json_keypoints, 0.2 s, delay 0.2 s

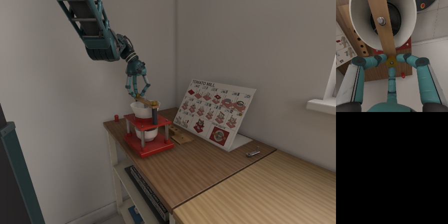R 271 491 233, -1 0 -100, -90 44 1, 28, tips 0 -23 150, 18 10 151, -19 11 151. Base. Camera 166 -354 420, 28 91 -32, 95 -30 -1
{"arm": {"points": [272.2, 490.9, 353.4, 292.7, 481.0, 233.2, 250.0, 501.9, 233.6], "thumb": [0.0, -22.8, 150.3], "index": [18.2, 10.5, 150.6], "middle": [-19.5, 11.3, 151.0]}, "base": [0.0, 0.0, 0.000]}

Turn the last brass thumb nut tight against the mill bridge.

{"arm": {"points": [271.5, 489.1, 353.5, 296.0, 502.9, 233.4, 245.9, 474.4, 233.7], "thumb": [0.0, -26.8, 152.5], "index": [23.2, 13.4, 153.1], "middle": [-21.8, 12.2, 152.8]}}
